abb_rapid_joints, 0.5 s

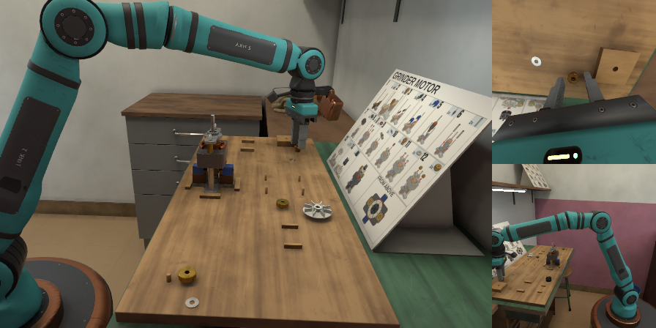R joints -35 22 81 0 77 3, 727 470 46, 0 0 -100, -53 85 0, 37. Camera 807 -484 357, -22 90 -38, 97 25 2
MoveAbsJ [-35.3,22.3,80.6,-0.2,77.1,3.4], vmax, fine, tool0;
g_MoveTo 37.4;

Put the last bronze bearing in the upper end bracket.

MoveAbsJ [-35.3,22.2,81.0,-0.2,76.3,3.4], vmax, fine, tool0;
g_MoveTo 9.4;
